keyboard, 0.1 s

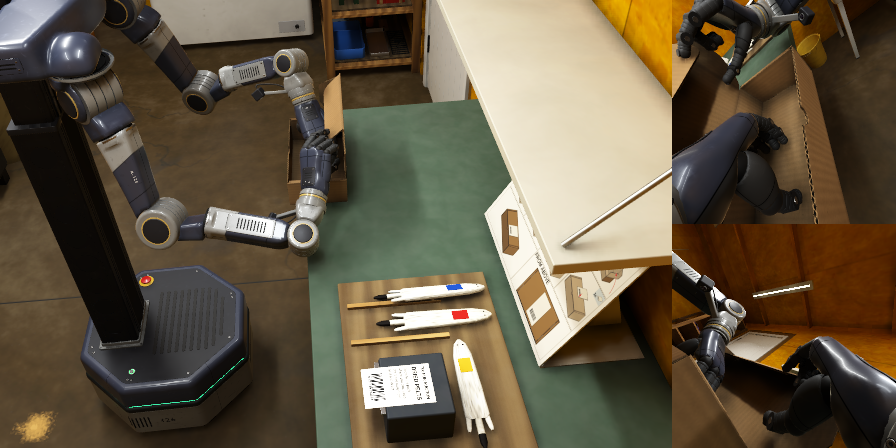R -58 892 1251, 49 12 86, -27 -92 28, 38, tips 15 9 125, 15 81 126, 6 44 74, -10 40 66, -21 39 60. L -105 1013 1383, 10 100 1, -35 2 94, 62, tips 11 -8 123, 21 -85 125, 4 -85 125, -12 -86 121, -28 -88 109. Base. Camera 1870, -3 67 74, 100 5 0

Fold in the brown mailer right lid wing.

R> a2 r9 l2 x3 index 0 1 0 L> x1
